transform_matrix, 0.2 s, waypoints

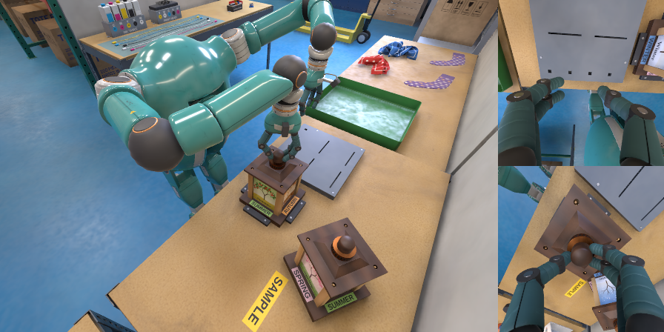R 431 -39 188, 0 0 -100, 76 65 0, 23, tips 0 -21 145, 12 20 146, -12 18 146. L 373 242 176, 0 -1 -100, 1 -100 1, 49, tips 0 34 145, 12 -33 146, -12 -33 147. Base. Camera 658 -465 647, -42 54 -73, 78 62 1
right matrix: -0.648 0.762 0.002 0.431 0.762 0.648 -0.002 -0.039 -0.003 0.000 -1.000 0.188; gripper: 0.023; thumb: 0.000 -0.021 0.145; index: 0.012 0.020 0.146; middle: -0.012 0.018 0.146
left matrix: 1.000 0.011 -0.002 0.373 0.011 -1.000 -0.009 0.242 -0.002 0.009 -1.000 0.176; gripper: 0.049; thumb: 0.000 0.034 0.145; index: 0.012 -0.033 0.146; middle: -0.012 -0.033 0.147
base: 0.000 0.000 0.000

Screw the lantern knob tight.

right matrix: -0.240 0.971 0.001 0.430 0.971 0.240 -0.002 -0.039 -0.003 0.000 -1.000 0.187; gripper: 0.008; thumb: 0.000 -0.005 0.139; index: 0.012 0.007 0.142; middle: -0.012 0.007 0.143
left gripper: 0.050; thumb: 0.000 0.033 0.145
